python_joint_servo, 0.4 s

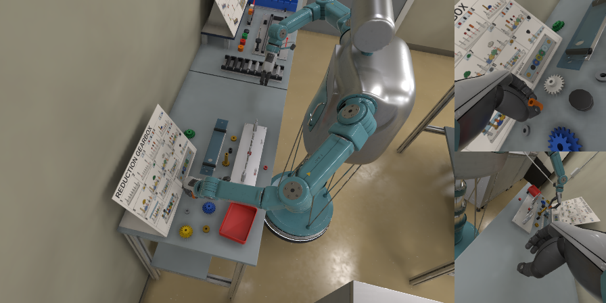R joints 56 69 -71 121 92 -52 -37, 351 -210 138, 0 0 -100, 18 98 0, 34, tips 15 22 124, 21 72 126, 4 71 125. L joints 52 58 -67 68 93 -36 -28, 533 418 42, 0 0 -100, -91 42 0, 10, tips 15 -34 124, 21 -61 126, 4 -56 125. Torso joints 409. Base. Camera 329 953 1180, 9 -56 -82, -97 -23 5
right.servo_j([0.986, 1.206, -1.240, 2.118, 1.609, -0.900, -0.650])
right.gripper.move(0.034)
right.move_thumb(0.015, 0.022, 0.124)
right.move_index(0.021, 0.072, 0.126)
right.move_middle(0.004, 0.071, 0.125)
left.servo_j([0.904, 1.021, -1.162, 1.191, 1.617, -0.628, -0.492])
left.gripper.move(0.010)
left.move_thumb(0.015, -0.034, 0.124)
left.move_index(0.021, -0.061, 0.126)
left.move_middle(0.004, -0.056, 0.125)
torso.move(0.409)
base.move(0.000, 0.000, 0.000)

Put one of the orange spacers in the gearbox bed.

right.servo_j([0.986, 1.205, -1.240, 2.117, 1.609, -0.900, -0.650])
left.servo_j([0.924, 1.183, -1.237, 1.637, 1.271, -0.621, 0.027])
left.gripper.move(0.000)
left.move_thumb(0.016, -0.042, 0.122)
left.move_index(0.020, -0.055, 0.124)
left.move_middle(0.004, -0.053, 0.124)
